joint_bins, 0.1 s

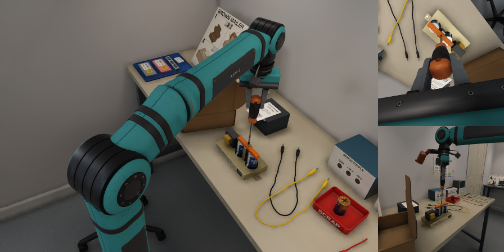R joints -46 -6 94 0 91 -32, 429 385 1074, 1 1 -100, -98 20 0, 31. Base. Camera 160 -434 1703, 6 76 -65, 100 -8 0

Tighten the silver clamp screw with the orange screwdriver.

129 128 128 129 129 169 50 128 128 128
